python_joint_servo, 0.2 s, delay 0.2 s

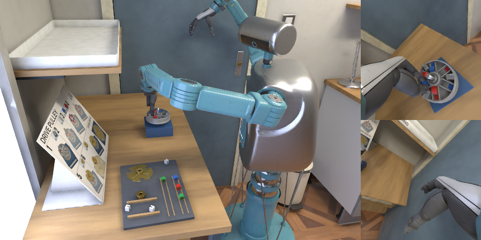R joints 157 68 -93 101 -80 103 -146, 418 -366 383, 0 0 -100, 100 0 0, 96, tips 15 -12 123, 21 106 124, 4 106 125. L joints 115 23 -104 77 111 -60 -16, 573 62 104, -7 17 -98, -40 90 19, 2, tips 16 -34 124, 16 -58 126, 6 -45 63. Torso joints 245. Base. Camera 215 1153 694, 17 -86 -48, -98 -21 2
right.servo_j([2.736, 1.183, -1.621, 1.762, -1.393, 1.803, -2.545])
right.gripper.move(0.096)
right.move_thumb(0.015, -0.012, 0.123)
right.move_index(0.021, 0.106, 0.124)
right.move_middle(0.004, 0.106, 0.125)
left.servo_j([2.009, 0.394, -1.809, 1.344, 1.944, -1.048, -0.272])
left.gripper.move(0.002)
left.move_thumb(0.016, -0.034, 0.124)
left.move_index(0.016, -0.058, 0.126)
left.move_middle(0.006, -0.045, 0.063)
torso.move(0.245)
base.move(0.000, 0.000, 0.000)

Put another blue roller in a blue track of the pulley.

left.servo_j([2.011, 0.393, -1.811, 1.347, 1.941, -1.047, -0.269])
left.gripper.move(0.006)
left.move_thumb(0.016, -0.031, 0.124)
left.move_index(0.015, -0.061, 0.126)
